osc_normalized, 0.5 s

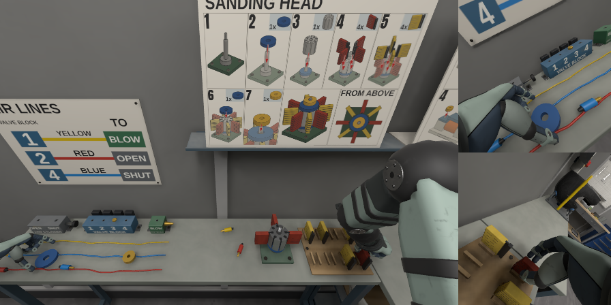R 471 -413 58, 16 1 -99, -1 -100 -1, 24, tips 13 21 105, 20 57 106, 5 58 105, -8 34 55. L 473 588 31, 1 -41 -91, -100 1 -1, 50, tips 12 3 105, 13 -82 106, 5 -36 62, -8 -33 55. Base. Head 0 35. Camera 142 2 653, 82 0 -57, 0 -100 0

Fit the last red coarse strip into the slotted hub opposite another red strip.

[0.000, 0.000, 0.000, 0.000, 0.000, 0.000, 0.79, 0.000, 0.057, 0.000, 0.001, -0.062, 0.001, 0.000, -0.048, 0.001, 0.000, 0.000, 0.000, 0.000, 0.000, 0.000, 0.000, 0.000, 0.000, -0.24, 0.000, 0.000, 0.000, 0.000, 0.000, 0.000, 0.000, 0.000, 0.000, 0.000, 0.000, 0.000, 0.000, 0.000, 0.000, 0.000, 0.000]
